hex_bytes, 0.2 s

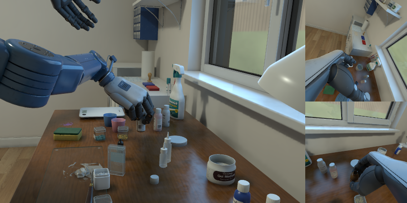R -37 310 1048, 23 88 41, 89 -1 -46, 27, tips 21 42 177, 33 91 178, 8 89 178, -14 57 86, -30 57 77. L -224 -88 1093, 81 58 -2, 27 -41 -87, 136, tips 21 15 175, 30 -148 177, 6 -149 178, -18 -150 173, -40 -147 146. Camera 397, 1 23 97, 100 -4 0

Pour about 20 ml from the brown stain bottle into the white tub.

7BA9BA6D37D1758709EA27F78177FD8037EF7FF8008008007FC8057E27FB8027F37FF8037FE800800800000800800800800800800800800800800800800800800800
